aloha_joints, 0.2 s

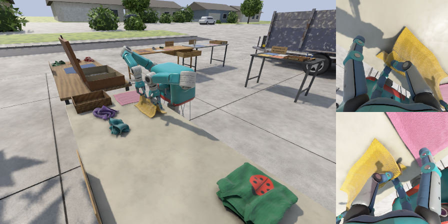R joints 127 36 -97 108 -52 67 85, 335 -16 101, -13 1 -99, -99 1 13, 1, tips 0 -7 124, 76 0 122, 0 8 124, -76 0 122. L joints 108 73 -86 128 -63 83 74, 333 219 98, -14 0 -99, 99 -1 -14, 2, tips 0 6 123, 76 0 122, 0 -9 123, -77 0 122. Torso joints 299. Base. Camera 892 1174 640, -50 -72 -49, -82 58 -1
[1.876, 1.274, -1.493, 2.242, -1.106, 1.443, 1.287, 0.01, 0.000, 0.006, 0.123, 0.076, 0.000, 0.122, 0.000, -0.009, 0.123, -0.077, 0.000, 0.122, 2.213, 0.620, -1.697, 1.881, -0.906, 1.175, 1.482, 0.01, 0.000, -0.007, 0.124, 0.076, 0.000, 0.122, 0.000, 0.008, 0.124, -0.076, 0.000, 0.122, 0.299, 0.000, 0.000, 0.000]

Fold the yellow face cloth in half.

[1.903, 1.285, -1.464, 2.222, -1.011, 1.496, 1.270, 0.00, 0.000, -0.010, 0.113, 0.076, 0.000, 0.122, 0.000, 0.014, 0.108, -0.076, 0.000, 0.122, 2.217, 0.638, -1.656, 1.862, -0.828, 1.237, 1.458, 0.00, 0.000, 0.011, 0.112, 0.075, 0.000, 0.122, 0.000, -0.019, 0.106, -0.076, 0.000, 0.122, 0.299, 0.000, 0.000, 0.000]
